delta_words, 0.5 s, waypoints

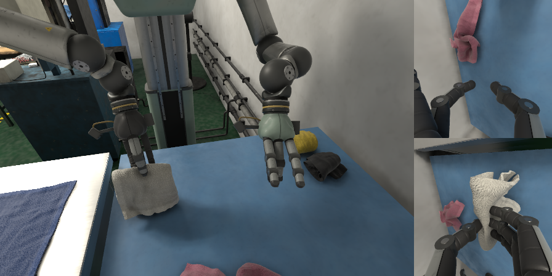R -169 392 374, 23 84 -50, -27 55 79, 7, tips 0 -10 144, 23 19 146, 0 15 148, -23 20 146. L 147 379 329, -4 79 -61, 6 61 79, 24, tips 0 22 145, 23 -103 129, 0 -20 146, -23 -102 129. Base. Camera 1378, -1 62 78, 100 2 0

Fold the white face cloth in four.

R left 6 down 32 away 25 tipnear 6 tipright 2 close 7t500504498i500500500m500491496r500500500 L right 0 open 1t500501500i500500500m500500501r500500500 B500501500
